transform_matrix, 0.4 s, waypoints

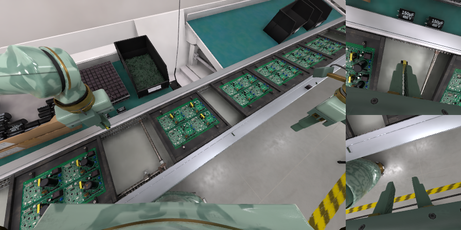R 386 -404 173, 0 0 -100, 47 -88 0, 34. L 393 224 159, 5 5 -100, 53 -85 -1, 5. Base. Head 0 57. Camera 214 0 493, 54 0 -84, 0 -100 0
right matrix: 0.881 0.474 0.005 0.386 0.474 -0.881 -0.001 -0.404 0.004 0.003 -1.000 0.173; gripper: 0.034
left matrix: 0.845 0.531 0.054 0.393 0.529 -0.847 0.052 0.224 0.073 -0.015 -0.997 0.159; gripper: 0.005
base: 0.000 0.000 0.000
head: 0.002 0.999

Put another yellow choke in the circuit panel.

right matrix: 0.881 0.474 0.006 0.385 0.474 -0.881 0.001 -0.403 0.006 0.002 -1.000 0.173
left matrix: 0.849 0.527 0.023 0.369 0.527 -0.850 0.022 0.088 0.031 -0.006 -1.000 0.148; gripper: 0.000
